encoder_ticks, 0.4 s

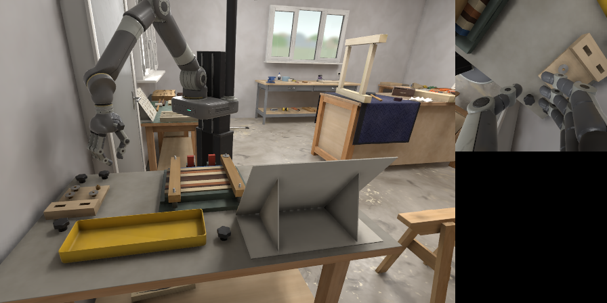R joints -17 36 -4 104 -8 46 -7, 586 130 976, 0 1 -100, 100 10 0, 33, tips 0 -30 176, 30 28 178, 0 27 178, -30 27 178. Torso joints 853. Base. Camera 908 1037 1353, -69 -62 -37, -68 73 3
1859,2456,2006,3236,1955,2573,1968,33,0,-30,176,30,28,178,0,27,178,-30,27,178,853,0,0,2048

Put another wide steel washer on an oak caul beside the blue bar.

1870,2575,1917,3031,2002,2682,2166,33,0,-29,176,30,28,178,0,28,178,-30,28,178,853,0,0,2048
